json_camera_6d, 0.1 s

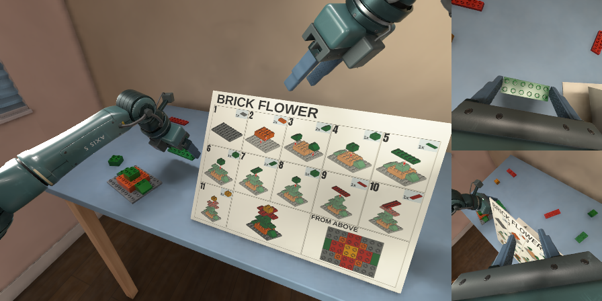R 136 -124 366, -31 37 88, 85 -29 43, 46. L -128 -5 619, 28 42 86, 86 29 -42, 95. Base. Head -11 35. Camera 421, 0 -82 -57
{"right": {"position": [0.136, -0.124, 0.366], "rotation": [-0.415, -0.882, 0.225, 0.855, -0.293, 0.429], "gripper": 0.046}, "left": {"position": [-0.128, -0.005, 0.619], "rotation": [0.426, -0.862, 0.275, 0.859, 0.291, -0.421], "gripper": 0.095}, "base": [0.000, 0.000, 0.000], "head": [-0.199, 0.612]}

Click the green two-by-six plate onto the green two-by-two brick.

{"right": {"position": [0.136, -0.124, 0.366], "rotation": [-0.415, -0.882, 0.225, 0.855, -0.293, 0.428], "gripper": 0.046}, "left": {"position": [-0.174, 0.003, 0.594], "rotation": [0.457, -0.851, 0.259, 0.836, 0.312, -0.451], "gripper": 0.085}, "base": [0.000, 0.000, 0.000], "head": [-0.197, 0.611]}
